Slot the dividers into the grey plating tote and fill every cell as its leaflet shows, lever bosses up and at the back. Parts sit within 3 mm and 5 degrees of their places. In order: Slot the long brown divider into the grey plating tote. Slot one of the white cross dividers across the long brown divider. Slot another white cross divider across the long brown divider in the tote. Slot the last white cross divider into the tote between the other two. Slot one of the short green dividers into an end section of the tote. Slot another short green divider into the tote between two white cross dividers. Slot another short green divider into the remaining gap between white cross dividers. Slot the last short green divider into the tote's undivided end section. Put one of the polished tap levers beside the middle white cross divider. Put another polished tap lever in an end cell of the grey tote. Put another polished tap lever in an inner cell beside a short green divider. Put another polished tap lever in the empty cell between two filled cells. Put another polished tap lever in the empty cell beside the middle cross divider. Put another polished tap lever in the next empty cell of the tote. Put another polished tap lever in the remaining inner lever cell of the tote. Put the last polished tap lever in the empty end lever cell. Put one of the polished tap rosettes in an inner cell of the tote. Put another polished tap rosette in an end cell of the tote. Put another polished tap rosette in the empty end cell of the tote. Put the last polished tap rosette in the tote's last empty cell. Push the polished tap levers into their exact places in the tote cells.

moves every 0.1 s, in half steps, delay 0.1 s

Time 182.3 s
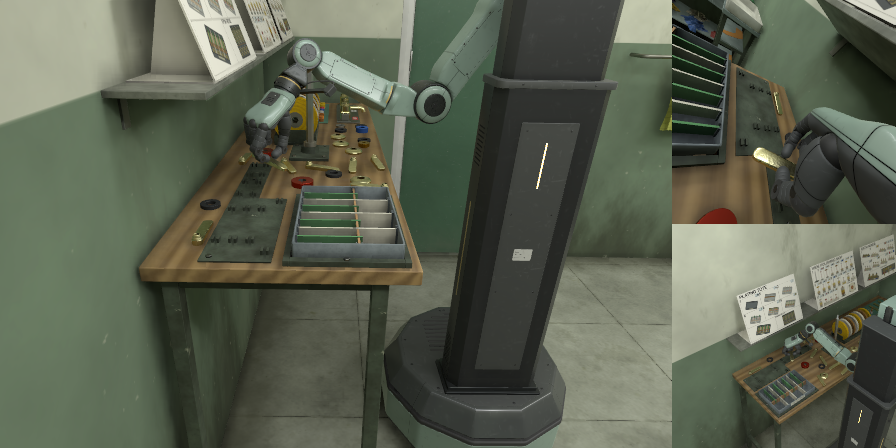C525 R463582510492600502444498417007t521536630i526571631m508555575r486551568e560553551

R576504410493450485500
R576512407492456491500
R575518406493464495500
R569520414494472500500
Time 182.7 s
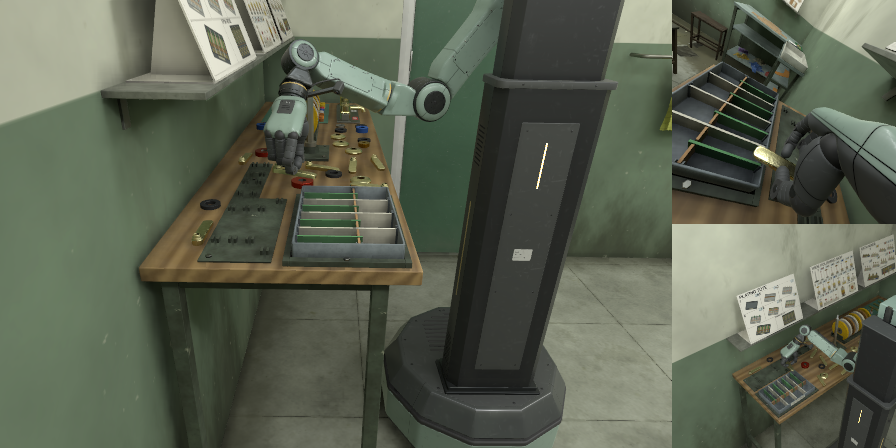C525 R480584490502600497479497402007t522536630i526571631m508555575r486551568e559551546

R559518424494480502500
R548516439495486504500
R535512452495490504500
R523508468497492503500
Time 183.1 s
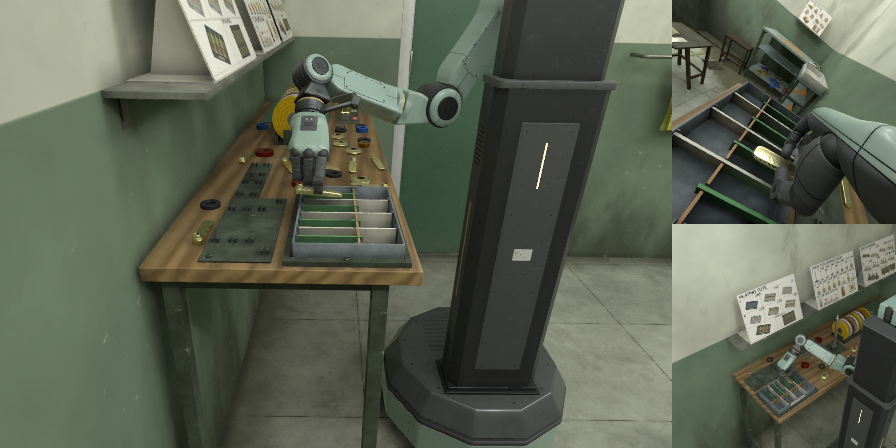C525 R493588473501600494496495400007t522536630i526571631m508555575r486551568e565553540

R514506483
R506502492
R503500497
Rt503514492i501489494
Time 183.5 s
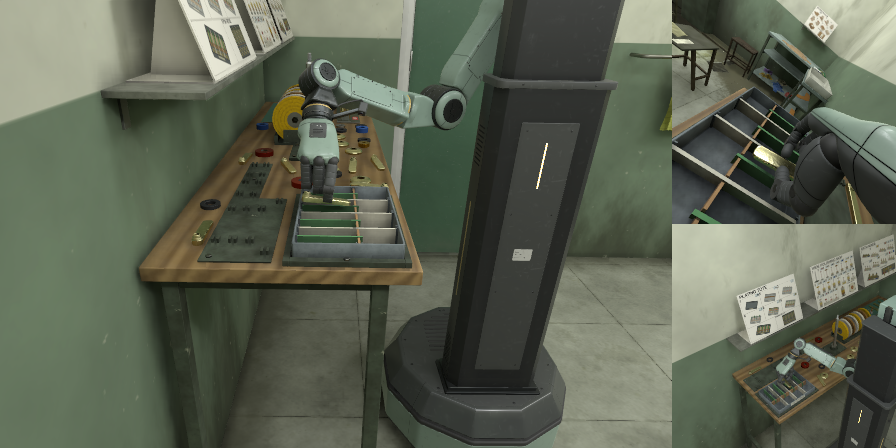C525 R496590468500600493499493400007t522536630i526571631m508555575r486551568e567554538

hold
hold
R500506500
R500514500500502500500
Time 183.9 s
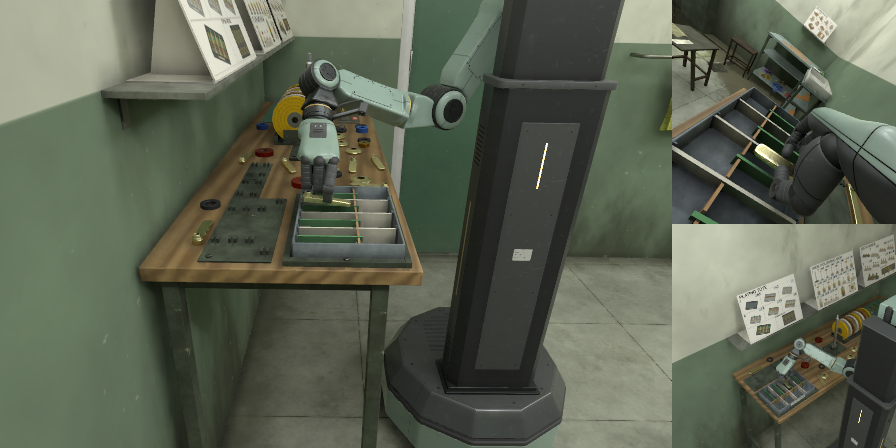C525 R496590468500600493499493400007t524537629i525571632m508555575r486551568e567554538

R502516499500504500500
R502514499498504501500
R500512500500504500500t499506499i501493498
R500510500
